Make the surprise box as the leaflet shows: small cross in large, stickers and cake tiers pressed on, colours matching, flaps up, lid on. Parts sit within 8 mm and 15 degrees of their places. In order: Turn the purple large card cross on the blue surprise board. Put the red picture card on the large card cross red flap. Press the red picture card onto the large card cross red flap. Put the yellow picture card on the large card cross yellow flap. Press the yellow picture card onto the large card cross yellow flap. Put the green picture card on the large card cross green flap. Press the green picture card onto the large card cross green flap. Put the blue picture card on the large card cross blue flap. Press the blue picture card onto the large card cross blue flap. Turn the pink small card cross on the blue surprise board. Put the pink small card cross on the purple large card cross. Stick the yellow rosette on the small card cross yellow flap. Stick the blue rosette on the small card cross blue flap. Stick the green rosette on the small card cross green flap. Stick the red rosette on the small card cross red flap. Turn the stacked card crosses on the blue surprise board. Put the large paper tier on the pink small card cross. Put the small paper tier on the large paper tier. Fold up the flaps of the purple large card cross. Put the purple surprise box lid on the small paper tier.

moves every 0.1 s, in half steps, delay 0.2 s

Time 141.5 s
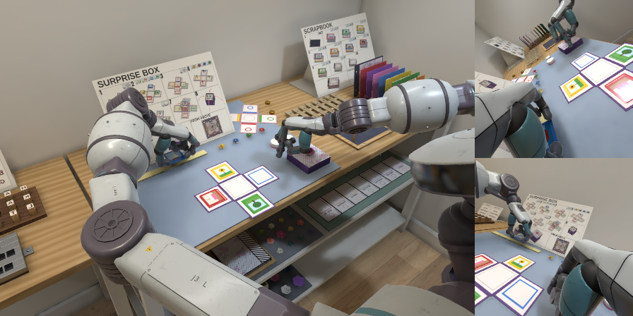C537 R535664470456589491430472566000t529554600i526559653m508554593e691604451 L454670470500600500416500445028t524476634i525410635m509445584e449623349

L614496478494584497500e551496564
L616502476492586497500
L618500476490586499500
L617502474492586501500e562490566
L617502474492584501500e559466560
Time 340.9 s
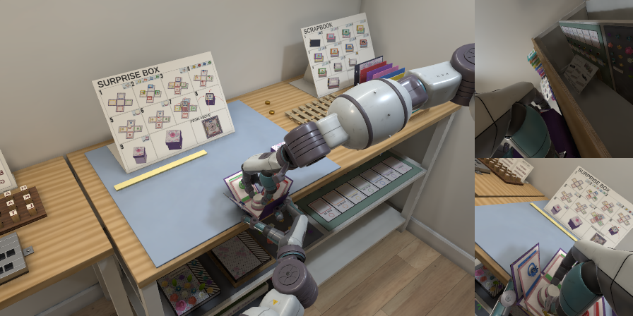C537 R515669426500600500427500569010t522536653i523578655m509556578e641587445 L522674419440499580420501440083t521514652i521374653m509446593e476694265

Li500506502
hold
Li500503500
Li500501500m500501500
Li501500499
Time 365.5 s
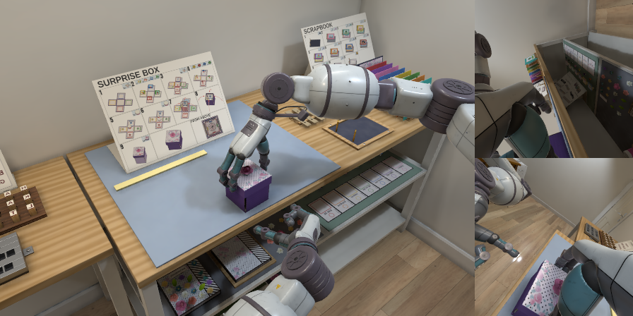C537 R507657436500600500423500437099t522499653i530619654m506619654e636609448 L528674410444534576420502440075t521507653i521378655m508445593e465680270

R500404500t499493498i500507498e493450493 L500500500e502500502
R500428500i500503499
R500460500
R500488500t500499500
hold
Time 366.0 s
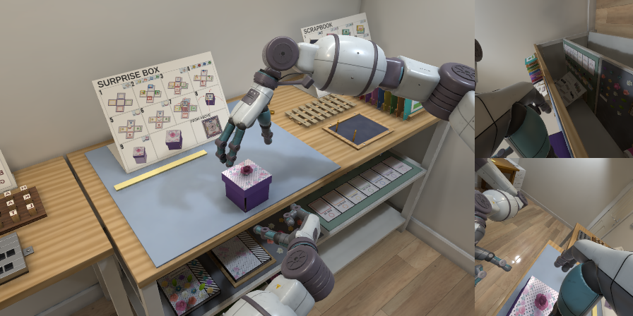C537 R507633436500600500423500437119t521487652i530629653m506630654e634599447 L528674410444534576420502440075t521507653i521378655m508445593e465680271

hold
hold
hold
hold
hold
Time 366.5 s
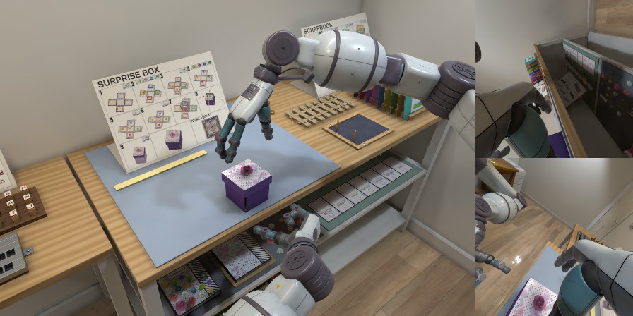C537 R507632436500600500423500437119t521486652i530630653m506630654e634598446 L528674410444534576420502440075t521507653i521378655m508445593e465680270

hold
hold
hold
hold
hold
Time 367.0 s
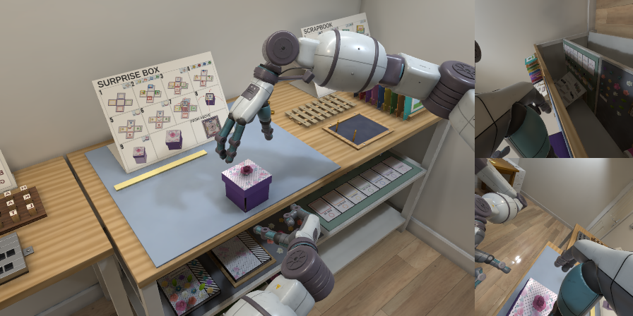C537 R507632436500600500423500437119t521486652i530630653m506630654e634598446 L528674410444534576420502440075t521507653i521378655m508445593e465680270

done
